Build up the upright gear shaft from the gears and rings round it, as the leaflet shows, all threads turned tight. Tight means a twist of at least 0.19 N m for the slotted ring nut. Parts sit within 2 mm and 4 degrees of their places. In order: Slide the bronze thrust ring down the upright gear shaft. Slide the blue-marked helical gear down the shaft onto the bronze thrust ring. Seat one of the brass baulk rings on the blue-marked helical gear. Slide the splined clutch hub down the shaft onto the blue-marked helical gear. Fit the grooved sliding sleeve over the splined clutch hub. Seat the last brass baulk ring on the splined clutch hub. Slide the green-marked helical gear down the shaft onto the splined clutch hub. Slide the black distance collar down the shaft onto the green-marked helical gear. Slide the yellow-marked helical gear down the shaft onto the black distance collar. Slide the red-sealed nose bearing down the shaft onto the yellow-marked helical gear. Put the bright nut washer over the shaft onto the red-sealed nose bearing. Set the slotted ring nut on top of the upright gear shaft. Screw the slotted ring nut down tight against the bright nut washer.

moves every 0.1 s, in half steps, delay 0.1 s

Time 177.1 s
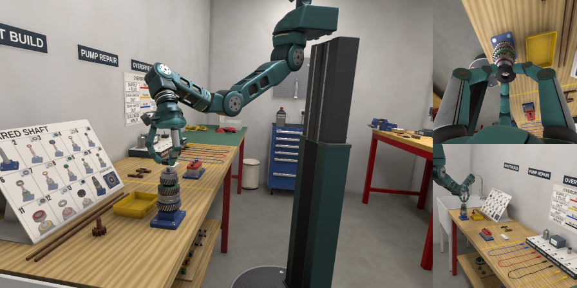C512 R467550429500600500445500583033t500477651i521512652m477513652e510510479

R501514502
R501508502
hold
hold
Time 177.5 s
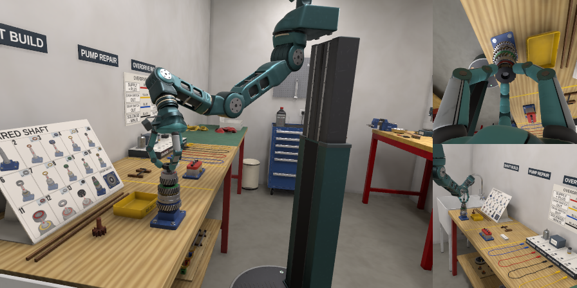C512 R468553429500600500445500583033t500477651i521512652m477513652e511511480

R498500501500528500500
R498500501500558500500
R498500501500582500500t500524488i468483480m532483480
R497500503500592500500
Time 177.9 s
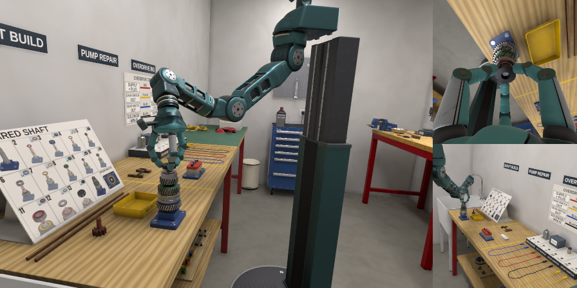C512 R468553429500600500469500595033t500477651i521512652m477513652e513514481

R497500503500598500500
R500500503500598500500
R500500503500588500500
R500500503500574500500
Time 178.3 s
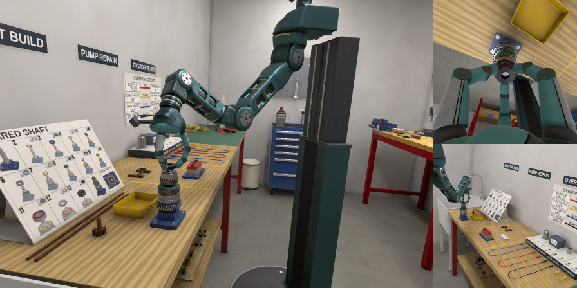C512 R467553429501600500542500591033t500477652i521512652m477513652e521523482

R500496503501544502500
R501494502501518502500
Ri468483479m532483479
hold
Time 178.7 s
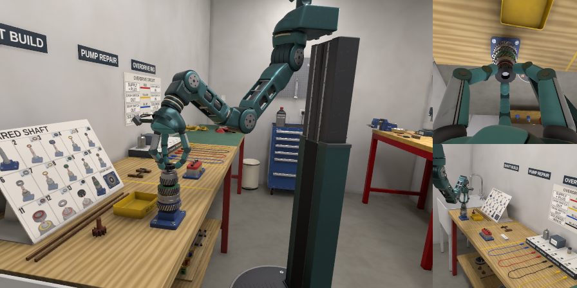C512 R467553429500600500560500580033t500477652i521512652m477513652e523524481

hold
R501498502t500513495i483491492m518491492
R503502503500494500500t500501500i499500500m501500500
R503502503500474500500t500499500i501500500m499500500
R503502503500448500500t500499500i501501500m499501500
